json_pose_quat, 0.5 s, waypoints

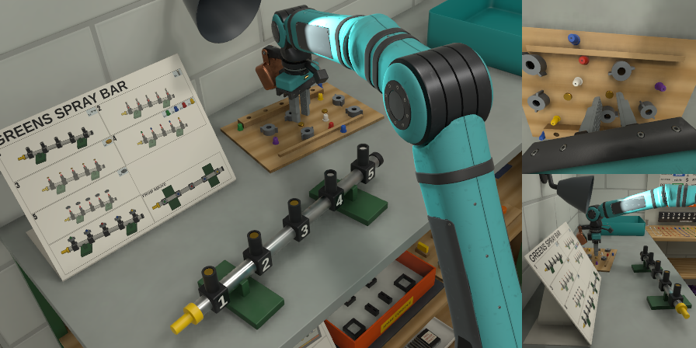R 891 -149 42, 0 0 -100, -35 94 0, 27. Base. Camera -133 447 782, 72 -33 -61, -49 -87 -10
{"arm": {"position": [0.891, -0.149, 0.042], "rotation": [0.002, 0.177, -0.984, 0.000], "gripper": 0.027}, "base": [0.000, 0.000, 0.000]}

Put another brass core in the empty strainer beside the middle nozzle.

{"arm": {"position": [0.891, -0.147, 0.023]}}
